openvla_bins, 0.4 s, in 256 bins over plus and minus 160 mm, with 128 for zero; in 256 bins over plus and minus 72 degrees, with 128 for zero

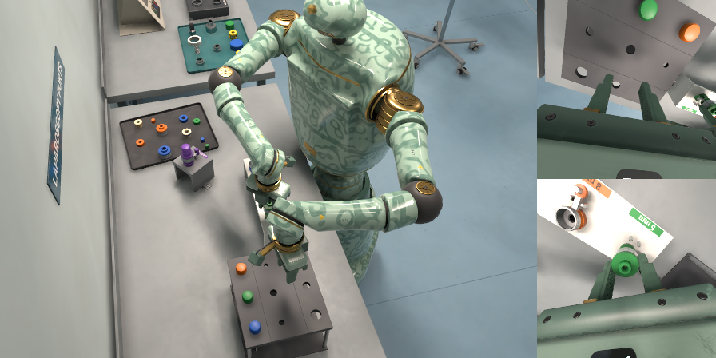R 0 79 1394, 1 58 81, 87 40 -30, 35. L 42 213 1160, 1 65 76, -39 -70 60, 40. Base. Camera 1254, 0 -65 -76

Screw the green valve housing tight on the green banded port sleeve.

131 128 128 128 73 64 54 128 128 128 128 128 128 92 128 128 128
